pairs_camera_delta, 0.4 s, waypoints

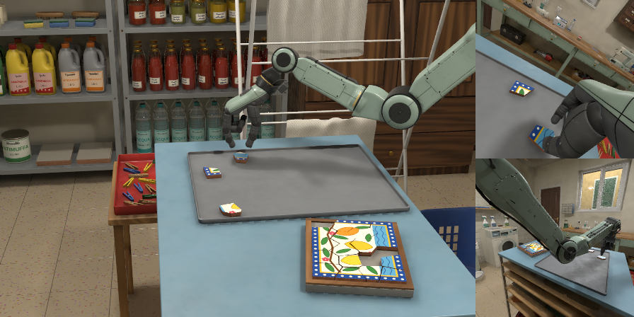R 8 -48 1901, -1 95 30, -100 -1 0, 14, tips 19 33 149, 21 80 150, 8 52 90, -13 48 79. Base. Camera 758, 1 -92 -39

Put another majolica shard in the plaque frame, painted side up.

position x=+0 y=+23 z=+9 rotation rx=+0.3 ry=-0.2 rz=+0.4 thumb thumb_x=+0 thumb_y=+1 thumb_z=+0 index index_x=+0 index_y=-1 index_z=+0 middle middle_x=+0 middle_y=+0 middle_z=+0 ring ring_x=+0 ring_y=+0 ring_z=+0
